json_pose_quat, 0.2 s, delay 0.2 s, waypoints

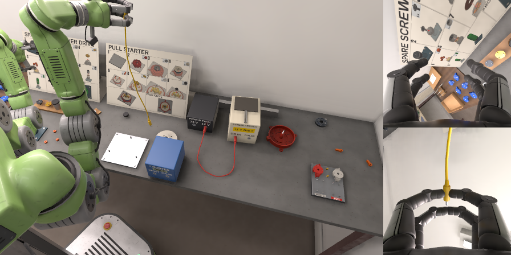R 560 58 582, 95 -5 -31, 5 100 0, 5, tips 19 -10 130, 18 10 130, -18 5 129, -18 -5 129. L 385 638 245, 38 49 -79, -49 -62 -62, 75, tips 18 46 147, 18 -45 147, -18 -46 147, -18 45 147. Base. Camera 80 -572 981, 48 39 -79, 62 -79 -2
{"right": {"position": [0.560, 0.058, 0.582], "rotation": [0.587, 0.023, 0.809, -0.016], "gripper": 0.005, "thumb": [0.019, -0.010, 0.130], "index": [0.018, 0.010, 0.130], "middle": [-0.018, 0.005, 0.129], "ring": [-0.018, -0.005, 0.129]}, "left": {"position": [0.385, 0.638, 0.245], "rotation": [0.310, -0.893, 0.308, -0.104], "gripper": 0.075, "thumb": [0.018, 0.046, 0.147], "index": [0.018, -0.045, 0.147], "middle": [-0.018, -0.046, 0.147], "ring": [-0.018, 0.045, 0.147]}, "base": [0.000, 0.000, 0.000]}

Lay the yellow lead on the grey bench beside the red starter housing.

{"right": {"position": [0.564, 0.036, 0.582], "rotation": [0.585, 0.024, 0.810, -0.016], "gripper": 0.000, "thumb": [0.018, 0.006, 0.117], "index": [0.016, -0.017, 0.108], "middle": [-0.018, -0.019, 0.110], "ring": [-0.018, 0.019, 0.109]}, "left": {"position": [0.384, 0.638, 0.245], "rotation": [0.308, -0.895, 0.306, -0.105], "gripper": 0.076, "index": [0.018, -0.046, 0.147], "ring": [-0.018, 0.046, 0.147]}, "base": [0.000, 0.001, 0.000]}
